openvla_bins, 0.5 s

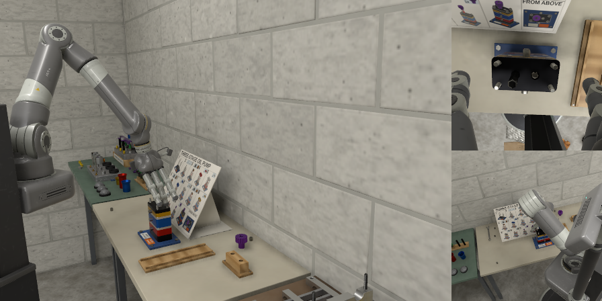R -259 164 1515, 22 93 29, 46 17 -87, 152, tips 0 -91 177, 30 123 158, 0 91 178, -30 124 157. Base. Camera 645, -3 -98 -21

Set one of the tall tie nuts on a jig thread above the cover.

128 111 124 128 128 128 230 128 137 128 128 128 128 128 119 128 128 128 128 128 128 128
